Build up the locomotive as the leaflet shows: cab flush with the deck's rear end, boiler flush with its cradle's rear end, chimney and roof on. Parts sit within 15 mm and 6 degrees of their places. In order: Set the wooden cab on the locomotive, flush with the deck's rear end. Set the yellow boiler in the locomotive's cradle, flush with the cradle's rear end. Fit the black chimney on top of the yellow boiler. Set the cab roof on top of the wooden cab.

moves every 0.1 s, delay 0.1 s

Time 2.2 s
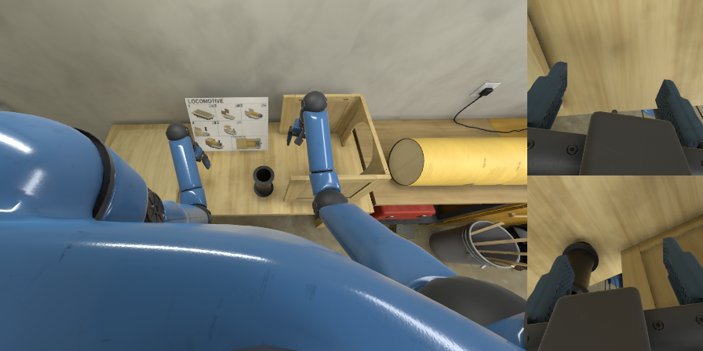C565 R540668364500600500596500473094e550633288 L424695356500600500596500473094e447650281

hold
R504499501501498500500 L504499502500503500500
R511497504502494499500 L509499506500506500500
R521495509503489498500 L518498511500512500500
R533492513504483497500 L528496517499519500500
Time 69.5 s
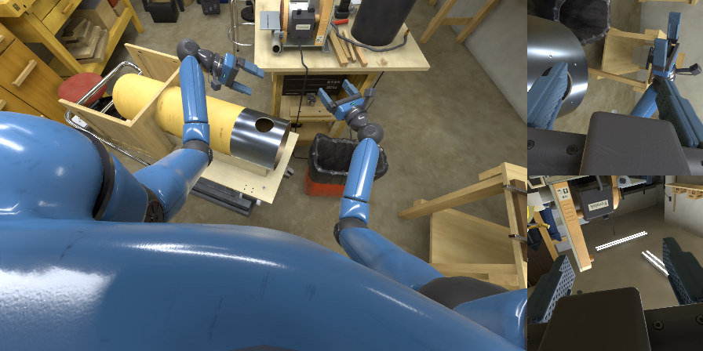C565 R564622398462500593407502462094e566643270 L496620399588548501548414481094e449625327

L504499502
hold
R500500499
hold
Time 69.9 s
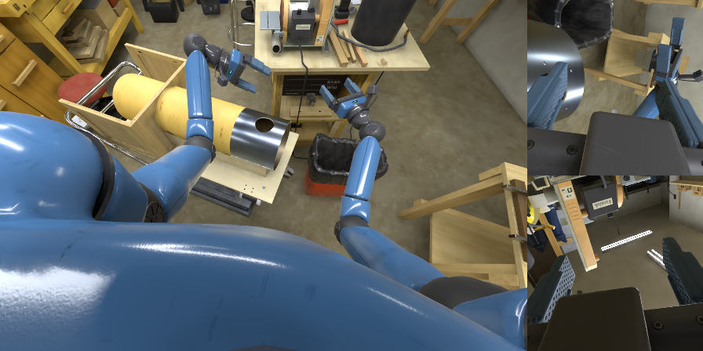C565 R565620399463500593407500463094e567643271 L499619401586551501550415482094e451624328

B499502501
B498505505
B495510510
R498499500 B492515514
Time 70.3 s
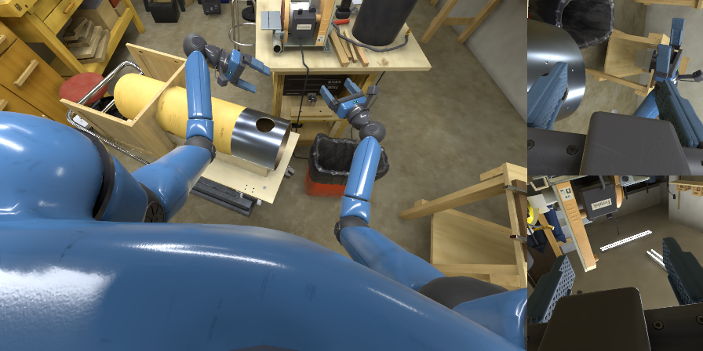C565 R565621399463500593407499463094e566643270 L499619401586551501550415482094e450624328

R497499500500500500500 B490519519
R498498499 B488524524
B485528528
B482532531
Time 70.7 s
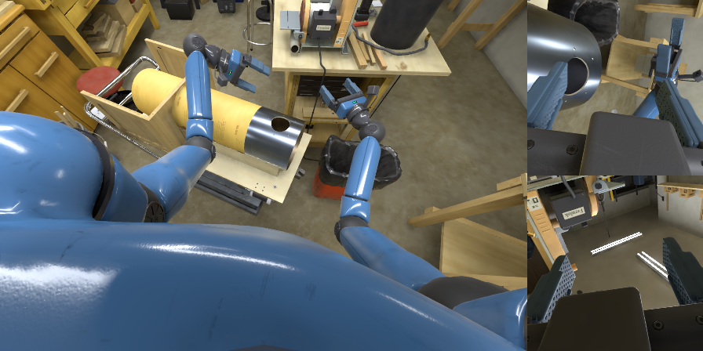C565 R565621399463500593407499463094e566643270 L499619401586551501550415482094e450624328

B480535535
B479539538
B477542541
B475544544
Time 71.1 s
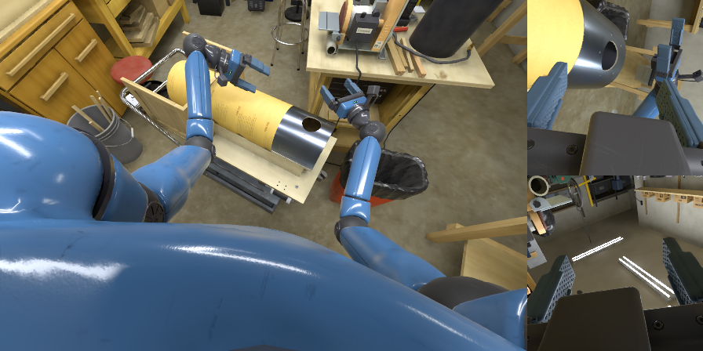C565 R565621399463500593407499463094e566643270 L499619401586551501550415482094e450624328

B474546547
B473548549
B473549549
B472549550
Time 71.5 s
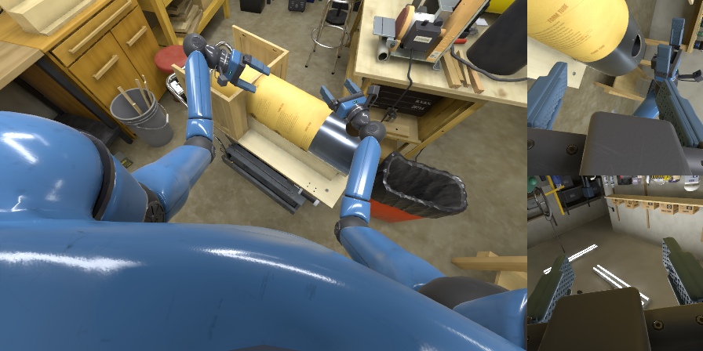C565 R565621399463500593407499463094e566643270 L499619401586551501550415482094e450624328

B472550550
B472550550
B472549549
B472548549
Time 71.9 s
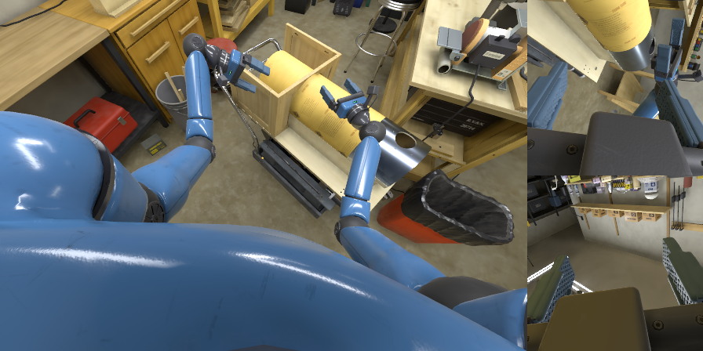C565 R566621399463500593407499463094e567643270 L499619401586551501550415482094e451624328

L501499499 B474546547
B476544544
R501500500 B477542542
B478539539
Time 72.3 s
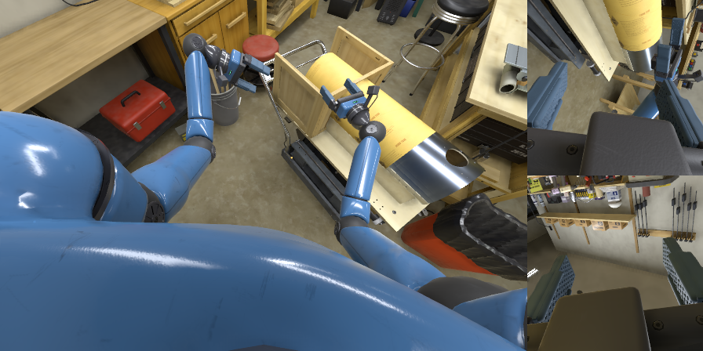C565 R566620399463500593407499463094e567643270 L499619401586551501550415482094e451624328

B480535536
B483532532
B485529528
B487524524
